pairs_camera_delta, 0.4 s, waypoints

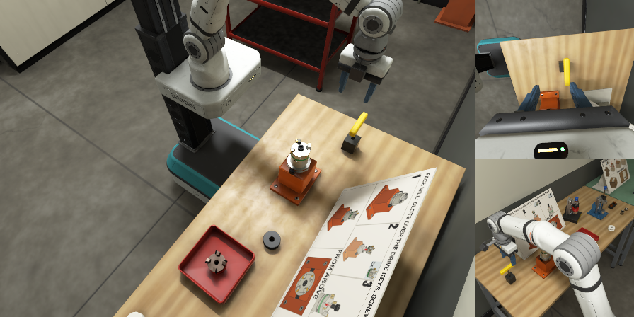R 312 -177 837, 8 53 84, 80 47 -37, 60. Base. Camera 864, -8 -53 -84

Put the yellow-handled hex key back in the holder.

done
